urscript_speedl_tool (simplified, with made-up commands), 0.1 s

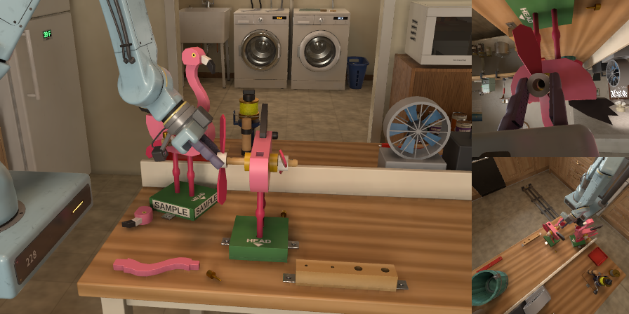R -34 338 855, 70 70 -14, 12 8 99, 27. Base. Camera 518, 0 37 93, 100 1 0

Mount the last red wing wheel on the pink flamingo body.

speedl(in_tool([-0.020, -0.007, 0.018, 0.00, 0.00, 0.00]), a=5)
rq_move(198)
set_base([0.000, 0.000, 0.00])
